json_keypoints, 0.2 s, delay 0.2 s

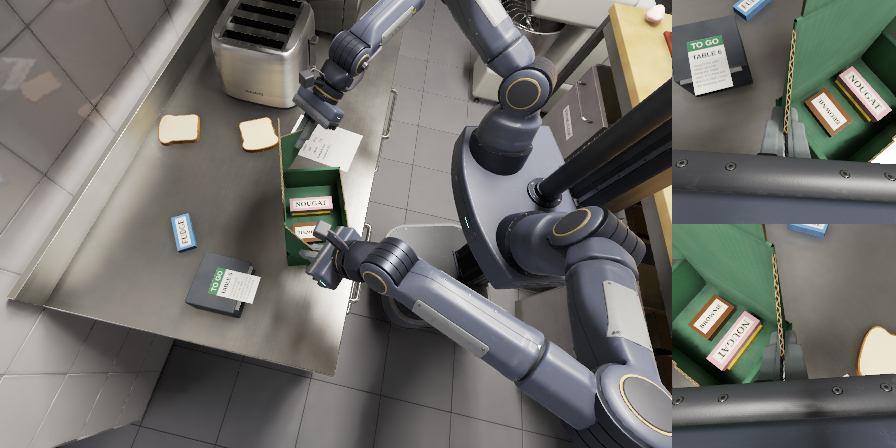R 612 -120 162, 51 43 -74, 67 -75 2, 2. L 597 162 161, 55 -38 -74, -59 -81 -2, 2. Base. Camera 597 381 783, -9 -41 -91, -100 6 7
{"right": {"points": [550.5, -171.8, 251.4, 604.7, -111.7, 162.1, 619.4, -128.1, 162.7]}, "left": {"points": [530.8, 207.9, 249.9, 590.5, 153.3, 160.6, 603.5, 171.2, 161.1]}, "base": [0.0, 0.0, 0.000]}

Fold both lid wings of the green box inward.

{"right": {"points": [518.0, -133.9, 242.8, 593.3, -94.7, 157.4, 601.1, -113.2, 158.0]}, "left": {"points": [502.3, 167.5, 241.2, 581.6, 135.9, 156.3, 587.3, 155.0, 156.8]}}
